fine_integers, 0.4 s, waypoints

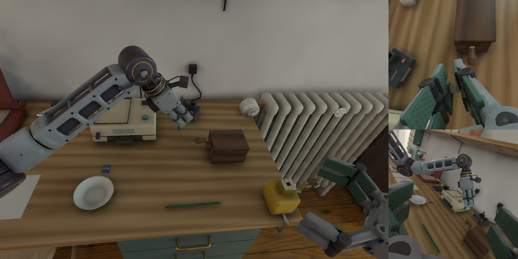R 511 -83 301, -4 100 -7, 100 4 8, 112. L 638 301 162, 49 -24 -84, -44 -90 0, 13. Camera 219 -31 603, 61 41 -67, 61 -78 8
51123,-8296,30089,-11873,-13424,-12073,11193,63843,30088,16207,28251,-6523,8308,1284

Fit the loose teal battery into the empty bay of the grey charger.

51205,-8252,30024,-11873,-13430,-12078,11194,73392,38141,16478,29522,-2776,8694,47
